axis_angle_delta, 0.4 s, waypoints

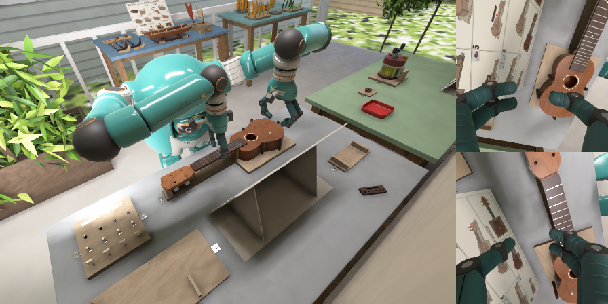R 375 7 168, 0 1 -100, -98 19 1, 48, tips 0 -33 146, 12 32 147, -12 32 147. L 419 198 228, 0 0 -100, -94 -33 0, 39, tips 0 30 130, 12 -26 130, -12 -26 130. Base. Camera 858 -218 646, -65 34 -68, 49 87 -3

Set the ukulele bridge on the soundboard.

right position: -0.1 -0.1 0.0; gripper: 4.9; thumb: 0.0 0.0 0.0; index: 0.0 0.0 0.0; middle: 0.0 0.0 0.0
left position: -0.1 -0.1 0.1; rotation: 0.05 -1.00 0.04 0.1; gripper: 4.0; thumb: 0.0 -0.1 0.0; index: 0.0 -0.2 0.0; middle: 0.0 -0.2 0.0
base: 1.5 1.4 -3.9
